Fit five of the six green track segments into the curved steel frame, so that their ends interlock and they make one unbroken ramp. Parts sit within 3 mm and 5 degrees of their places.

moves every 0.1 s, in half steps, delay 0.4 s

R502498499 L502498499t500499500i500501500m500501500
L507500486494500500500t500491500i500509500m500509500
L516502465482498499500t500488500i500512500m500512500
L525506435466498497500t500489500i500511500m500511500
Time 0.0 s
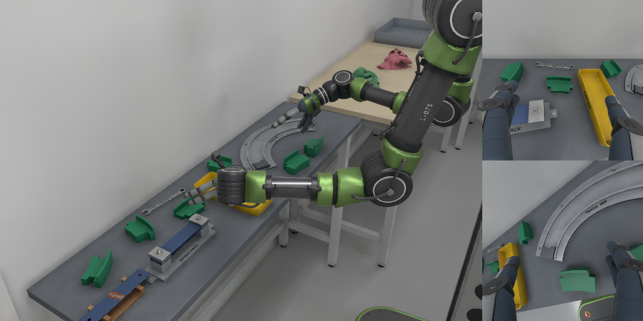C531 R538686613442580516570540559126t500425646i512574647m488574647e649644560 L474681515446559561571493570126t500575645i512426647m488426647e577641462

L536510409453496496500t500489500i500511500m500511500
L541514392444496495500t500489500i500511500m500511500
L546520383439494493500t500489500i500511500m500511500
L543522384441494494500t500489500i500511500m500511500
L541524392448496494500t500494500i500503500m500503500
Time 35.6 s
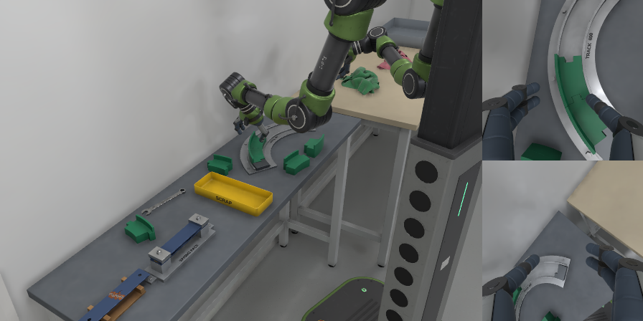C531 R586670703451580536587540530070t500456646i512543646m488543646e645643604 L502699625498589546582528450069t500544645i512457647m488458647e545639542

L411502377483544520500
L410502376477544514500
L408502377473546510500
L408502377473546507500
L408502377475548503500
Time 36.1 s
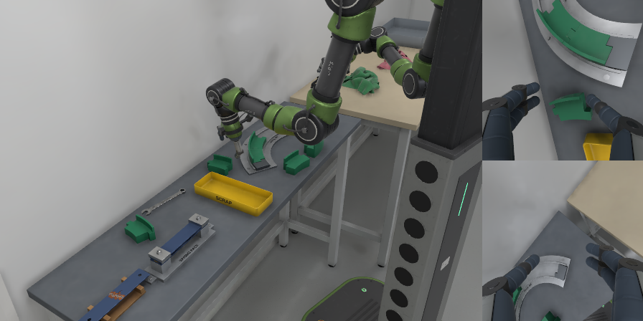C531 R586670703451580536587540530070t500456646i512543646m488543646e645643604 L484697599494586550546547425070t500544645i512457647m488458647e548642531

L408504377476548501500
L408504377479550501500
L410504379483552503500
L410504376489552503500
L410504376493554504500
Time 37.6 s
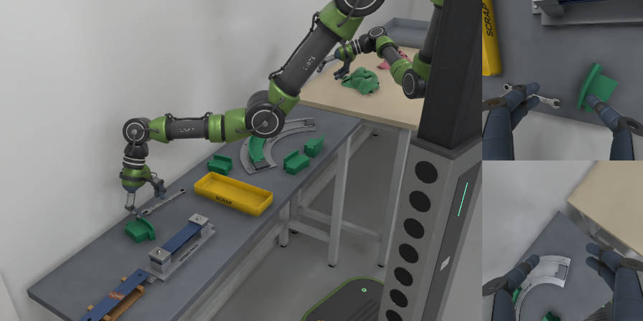C531 R586670703451580536587540530070t500456646i512543646m488543646e645643604 L426700519518597518441525423070t500544645i512457647m488458647e512628520

hold
hold
hold
hold
hold
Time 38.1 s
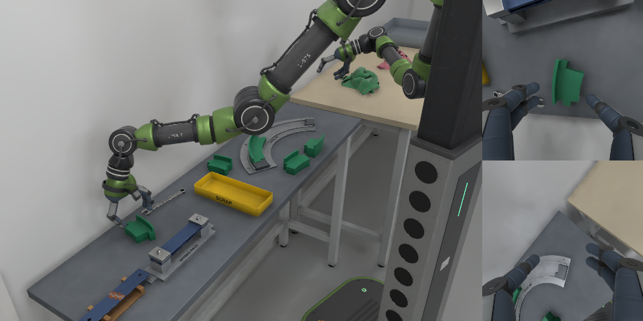C531 R585670703452580536587540530070t500456646i512543646m488543646e645643604 L419701510518597517431525432070t500544645i512457647m488458647e506624516

hold
L504498501
hold
hold
L504496501
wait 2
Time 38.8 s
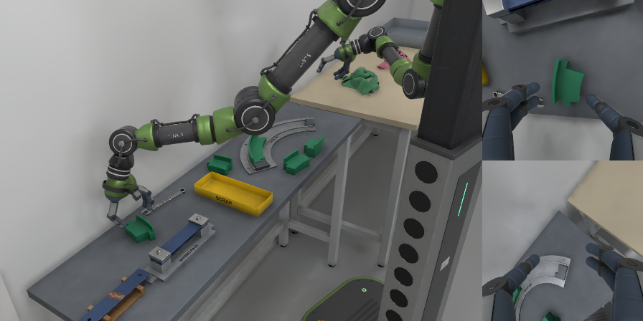C531 R585670703452580536587540530070t500456646i512543646m488543646e645643604 L419701510518597517431525431070t500544645i512457647m488458647e506624516

L503514500501502501500t500496501i500503500m500503500
L503530500t500494500i500504500m500504500
L504544499t500497500i500503500m500503500
L503546497t500494500i500505500m500505500
L501542499t500501500i500501500m500501500
L503530500t500501500m500499500
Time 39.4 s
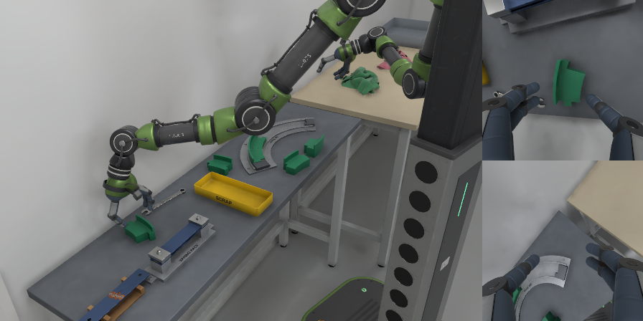C531 R585670703452580536587540530070t500456646i512543646m488543646e645643604 L419701510518597517431525432069t500544645i512458647m488458647e506624516

L503516500m500498500
Li500499500
hold
L503498500
hold
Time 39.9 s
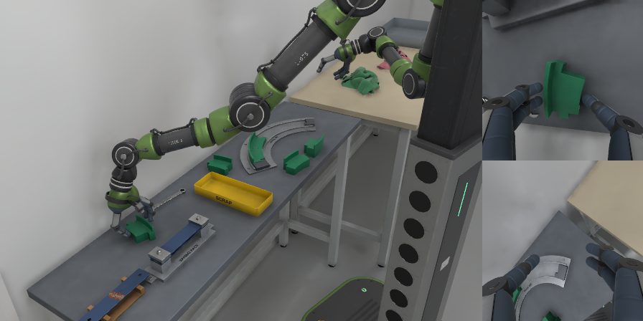C531 R585670703452580536587540530070t500456646i512543646m488543646e645643604 L420711510518597517431525432060t500539645i512462647m488462647e503621516

Lt500496500i500504500m500504500
Lt500488500i500512500m500512500
Lt500488500i500512500m500512500
Lt500492500i500512500m500512500
Lt500495499i500504499m500503499
Lt500485496i500510497m500509497
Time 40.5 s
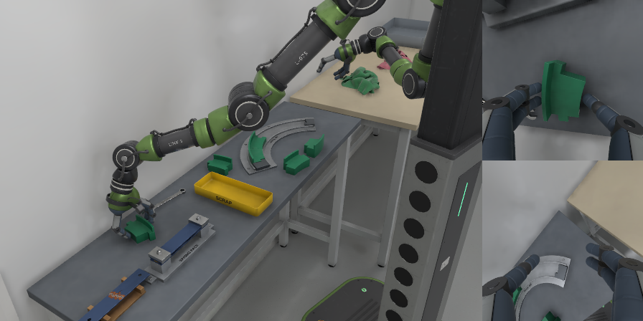C531 R585670703452580536587540530070t500456646i512543646m488543646e645643604 L420712510518597517431525432059t500538645i512463647m488462647e502621516

Lt500476492i500516495m500516495
Lt500475492i500519495m500518495
L503494500t500475493i500521495m500520496
L504480501500496500500t500476493m500520495
L507462504500488500500
L518442521500472500500
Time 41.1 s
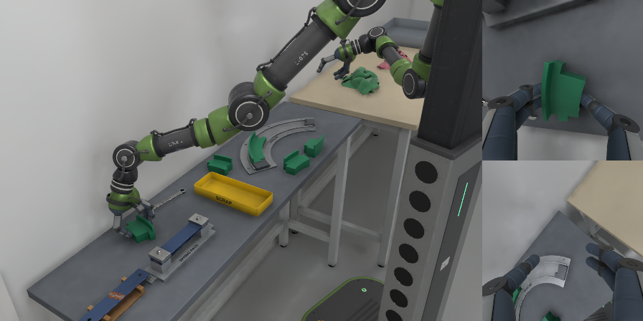C531 R585670703452580536587540530070t500456646i512543646m488543646e645643604 L420712510517597517431525432049t500533645i512467647m488467647e502621516

L535430541500456500500
L557436576500446500500
L575452603501444501500
L588470621501446501500
L592482628503452500500
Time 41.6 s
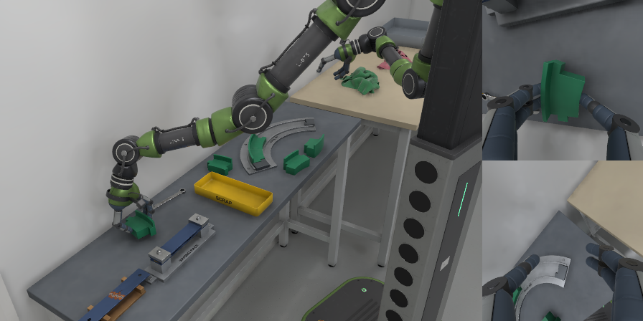C531 R585670703452580536587539530070t500456646i512543646m488543646e645643604 L420707511516597518436525427048t500533645i512467647m488467646e506624517

L593488630503456500500
L593492630506458500500
L595494628506460500500
L595496628507462502500
L593498630507462502500
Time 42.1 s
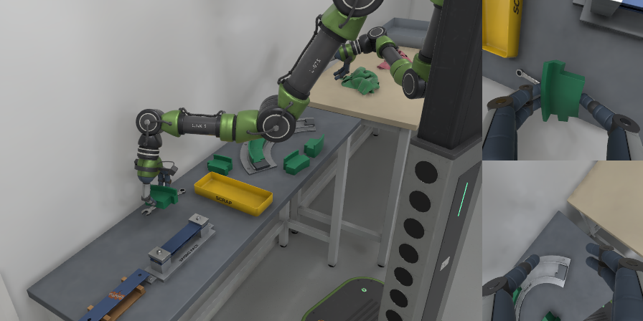C531 R586670703452580536587540529070t500456646i512543646m488543646e645643604 L435697533506597524469524408048t500533645i512467647m488467646e523635524

L593498630508462503500
L593498630511462503500
L593498630514462503500
L595500628517462503500
L595498628518460504500
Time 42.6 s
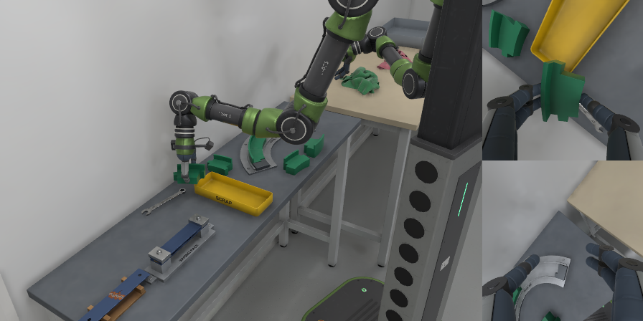C531 R586670703452580536587540530070t500456646i512543646m488543646e645643604 L455696561496596527498527404048t500533645i512467647m488467646e537640530

L595500628517460503500
L593498630517460500500
L595500631514460497500
L593500633510460493500
L593500633506460489500
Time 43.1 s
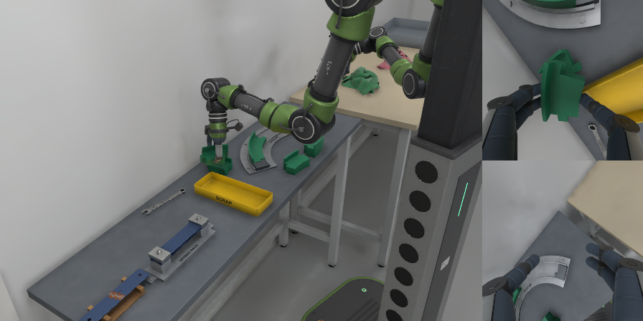C531 R586670703452580536587540529070t500456646i512543646m488543646e645643604 L475696590484593533525536410048t500533645i512467647m488467646e547641533

L592502631500460486500
L590502633493460482500
L589500631487460481500
L585500624485462481500
L578500611486464483500
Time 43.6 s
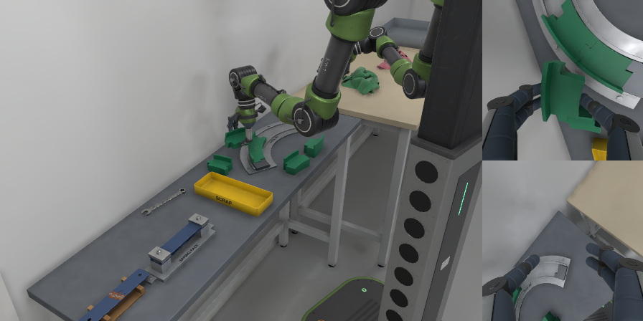C531 R586670703452580536587540529070t500456646i512543646m488543646e645643604 L494696619474590534551543425048t500533645i512467647m488467646e548640542

L561498586490472487500
L543496559493480493500
L524496530
hold
L501498499501500499500
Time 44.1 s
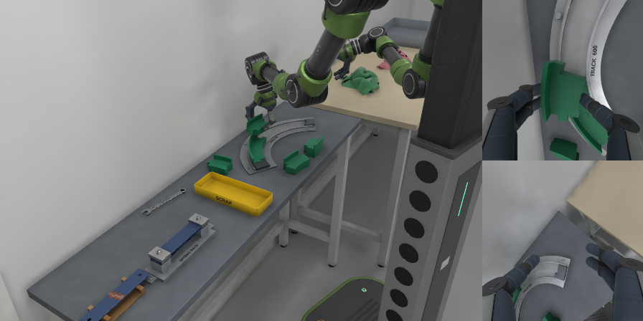C531 R586670703452580536587540529070t500456646i512543646m488543646e645643604 L513697646478596518576529441048t500533645i512467647m488467646e545629567

hold
hold
hold
hold
hold
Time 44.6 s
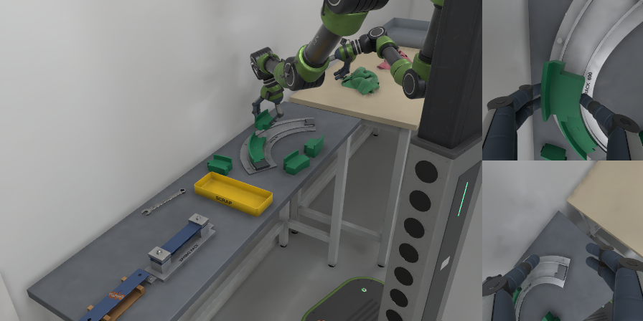C531 R586670703451580536587540529070t500456646i512543646m488543646e645643604 L518697654479597513581524447048t500533645i512467647m488467646e544622576

hold
hold
hold
L499498496
L497498494
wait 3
L500502497
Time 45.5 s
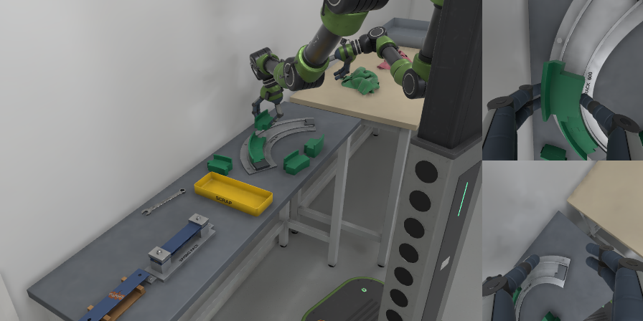C531 R586670703451580536587540529070t500456646i512543646m488543646e645643604 L518697654480597513581524447048t500533645i512467647m488467646e544622576

L500508497500500497500
L499518499
L500528497
L500534497
L500534497
L500534497
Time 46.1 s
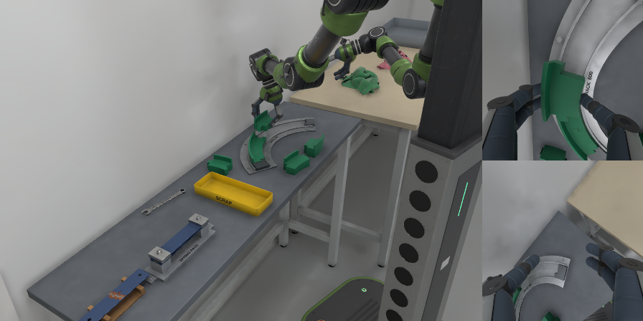C531 R586670703451580536587540529070t500456646i512543646m488543646e645643604 L518698654480597513582524447048t500533645i512467647m488467646e544622576

L500534497
L499526496
L500518494
L499510493
L500504494
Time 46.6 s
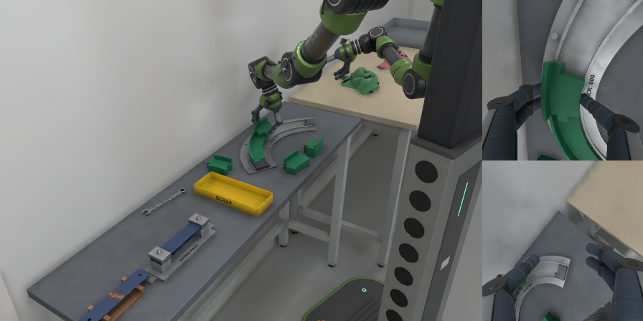C531 R586670703451580536587540529070t500456646i512543646m488543646e645643604 L518706654481597513582523447048t500533645i512467647m488467646e542619579

hold
hold
L500500497500498500500
hold
hold
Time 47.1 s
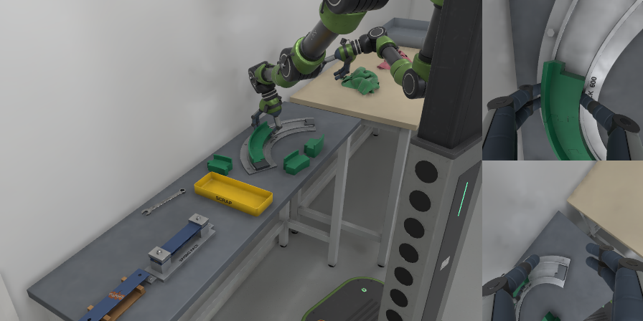C531 R586670703451580536587540529070t500456646i512543646m488543646e645643604 L518710654481597513582523447048t500532645i512467647m488467646e541617581

R500498497 L500498494500500500500
hold
hold
hold
hold
L500500497t500482496i500516496m500515497
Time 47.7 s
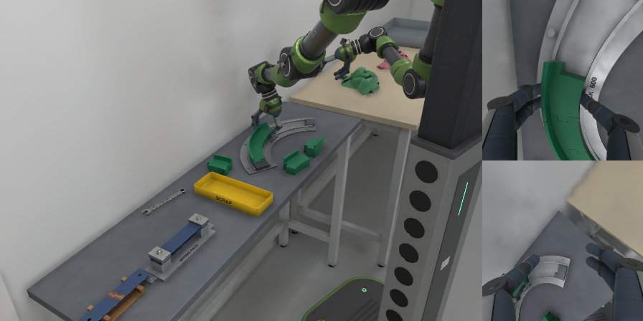C531 R586670703451580536587540529070t500456646i512543646m488543646e645643604 L518710654481597513582523448048t500533645i512467647m488467646e541616582

Lt500494499i500506499m500505499
L500498497t500501500i500499500m500499500
L500496494t500502500i500498500m500498500
L500482494t500503500i500497500m500497500
L503464494501500496500t500504500i500496500m500496500
L519438488502498487500t500509500i500492500m500492500
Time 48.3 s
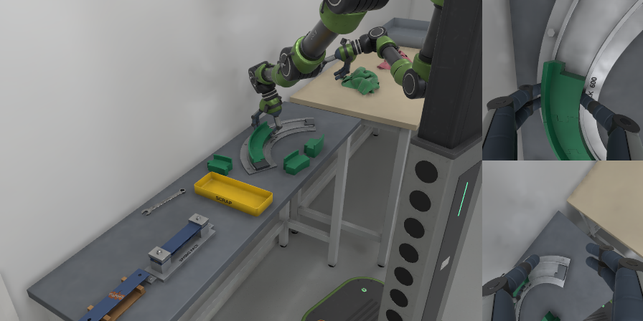C531 R586670703451580536587540529070t500456646i512543646m488543646e645643604 L518710654480597513582523448049t500533645i512467647m488467646e541616582

L539424474503496477500
L574436453507494470500
L607462432510494468500m500498500
L631486420512494466500
L640498417512496463500
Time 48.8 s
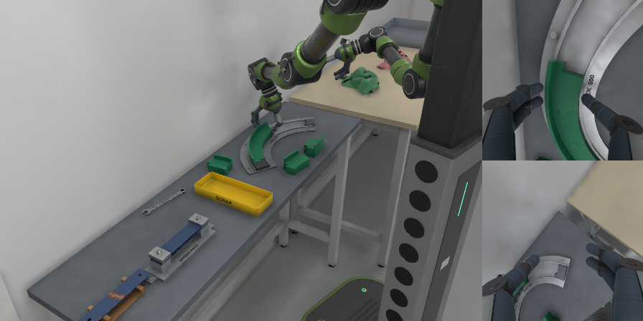C531 R586670703451580536587540529070t500456646i512543646m488543646e645643604 L518705653483598513583521448060t500539645i512462647m488462647e542620578

L632502421508496462500
L620506431502496462500
L598506443495496466500
L575504457492496472500
L546502472
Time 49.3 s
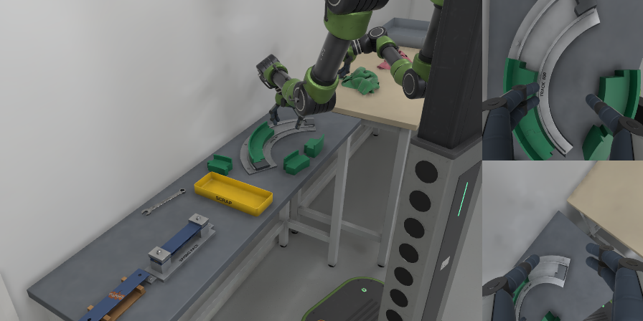C531 R586670703451580536587540530070t500456646i512543646m488543646e645643604 L541697641505598520588505453070t500544645i512457647m488457647e551636556

hold
L506500494500500497500
hold
hold
hold
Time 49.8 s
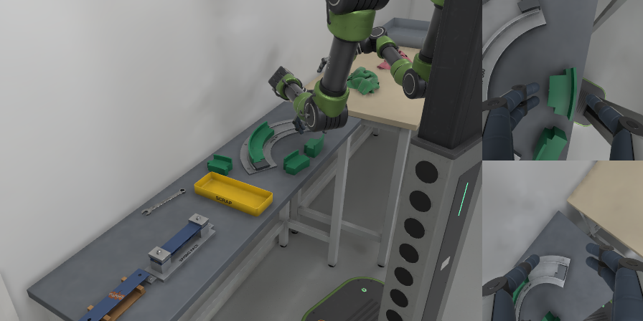C531 R586670703451580536587540529070t500456646i512543646m488543646e645643604 L562698629527595518588484456070t500544645i512457647m488457647e557640544

L500498497
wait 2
L500514497t500497500i500502500m500502500
L500528497t500491500i500506500m500506500
L500540497t500497500i500502500m500502500
L500542497t500490499i500508499m500508499
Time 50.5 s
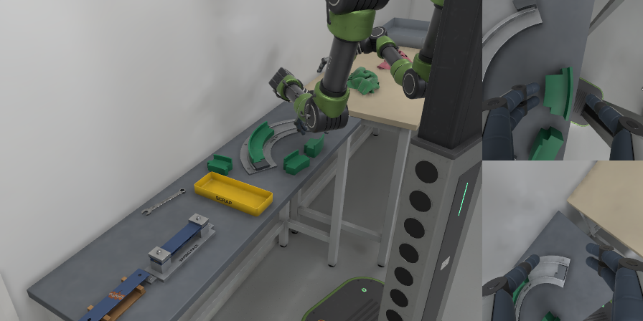C531 R586670703451580536587540529070t500456646i512543646m488543646e645643604 L563698629528594518588483456070t500544645i512457647m488457647e557641544

L500542497t500502500i500500499m500500501
L500540497i500499500m500499500
L500532497t500505501
L500522497
L500512497
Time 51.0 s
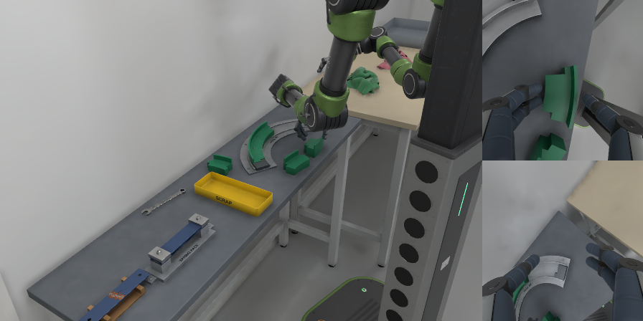C531 R586670703451580536587540529070t500456646i512543646m488543646e645643604 L563705629528594518588483456056t500536645i512463646m488463646e556640544

hold
hold
hold
Lt500496500i500504500m500504500
Lt500488500i500512500m500512500
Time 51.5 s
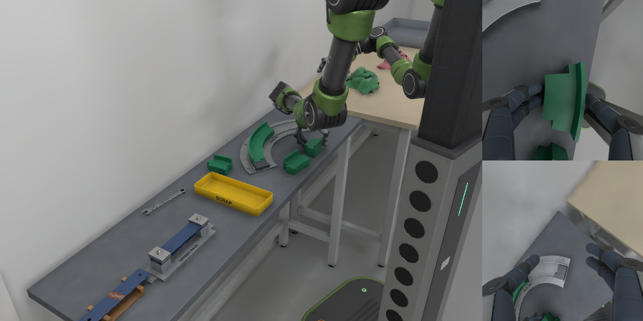C531 R586670703451580536587540529070t500456646i512543646m488543646e645643604 L563711629528594518588483456063t500541646i512460647m488460646e556640546

Lt500488500i500512500m500512500
Lt500488500i500512500m500512500
Lt500495498i500502499m500503499
Lt500485496i500509498m500510498
Lt500476492i500516495m500516495
Lt500475492i500519495m500519495
